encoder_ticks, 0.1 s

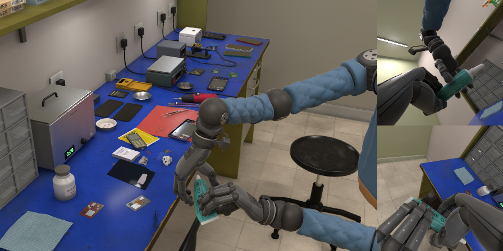R joints 79 12 -44 54 41 -96 43, 683 -161 917, -34 18 -92, 89 -25 -38, 51, tips 17 13 124, 27 80 125, 6 81 125, -16 81 121. L joints 54 -4 -69 59 -80 -45 117, 694 -117 912, 90 -28 -33, -32 9 -94, 8, tips 16 -33 124, 25 -60 125, 6 -56 124, -13 -52 121. Torso joints 299. Camera 1112 643 1616, -38 -79 -48, -91 41 3
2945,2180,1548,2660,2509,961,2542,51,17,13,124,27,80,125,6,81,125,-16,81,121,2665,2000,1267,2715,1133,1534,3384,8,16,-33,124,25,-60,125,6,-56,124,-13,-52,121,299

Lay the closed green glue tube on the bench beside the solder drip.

2945,2180,1548,2660,2509,961,2542,42,17,18,124,27,75,125,6,76,125,-16,76,121,2665,2000,1267,2715,1133,1534,3384,0,17,-43,121,25,-55,123,6,-53,123,-13,-50,120,299
